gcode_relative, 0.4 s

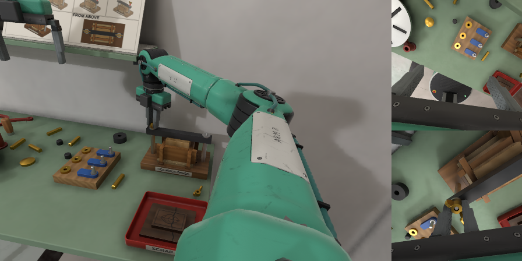R 751 -230 158, 2 3 -100, -67 -74 -4, 18. L 683 47 374, 0 0 -100, 0 -100 0, 110. Camera 119 -240 503, 84 -19 -50, -17 -98 10

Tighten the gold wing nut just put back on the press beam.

T1 G91 G1 X0.0 Y-0.4 Z-0.1 A0.1 B0.1 C-0.2 S46.2
T2 G91 G1 X0.0 Y-0.5 Z0.0
